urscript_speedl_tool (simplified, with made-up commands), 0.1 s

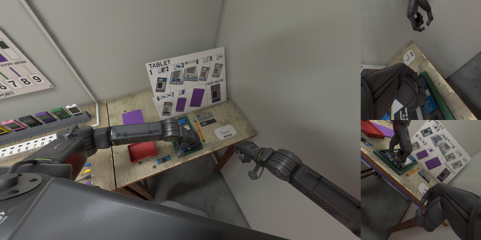R 247 578 224, -2 100 4, -36 -5 93, 3, tips 14 28 90, 15 51 92, 5 36 62, -8 34 56, -18 32 50. L 51 612 283, -4 100 -2, -93 -5 -38, 0, tips 14 -30 91, 15 -47 92, 6 -37 57, -8 -35 51, -18 -34 46. Base. Head 13 54. Camera 641, 0 81 58, 100 0 0

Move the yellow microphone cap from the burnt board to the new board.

right: speedl(in_tool([0.000, 0.000, 0.000, 0.00, 0.00, 0.00]), a=5)
right: rq_move(245)
right: set_thumb([0.000, 0.000, 0.000])
right: set_index([0.000, 0.000, 0.000])
right: set_middle([0.000, 0.000, 0.000])
right: set_ring([0.000, 0.000, 0.000])
right: set_little([0.000, 0.000, 0.000])
left: speedl(in_tool([0.000, -0.005, 0.002, 0.00, 0.00, 0.00]), a=5)
left: rq_move(255)
left: set_thumb([0.000, 0.000, 0.000])
left: set_index([0.000, 0.000, 0.000])
left: set_middle([0.000, 0.000, 0.000])
left: set_ring([0.000, 0.000, 0.000])
left: set_little([0.000, 0.000, 0.000])
set_base([0.000, 0.000, 0.00])
set_head([0.00, 0.00])
